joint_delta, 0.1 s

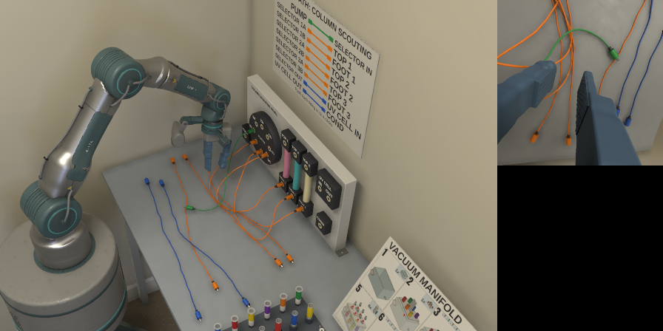R joints -4 35 98 -6 59 -62, 553 19 130, -18 -10 -98, -92 36 14, 30. Torso joints 161. Base. Camera -201 -1169 1451, 44 58 -69, 79 -61 0

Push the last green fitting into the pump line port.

R503499526492489412500 B500500500
